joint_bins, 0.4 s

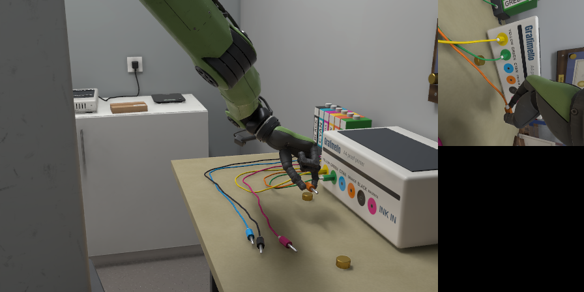R joints 1 44 49 -89 64, 169 -642 87, -69 8 -72, -11 -99 0, 4, tips 15 33 124, 16 60 125, 7 44 65, -10 42 58. Torso joints 901. Base. Camera -643 -54 461, 87 -40 -28, -42 -91 -1

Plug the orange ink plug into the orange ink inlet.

116 130 141 138 118 0 128 128 128 128 128 128 128 128 128 128 128 128 128 128 128 128
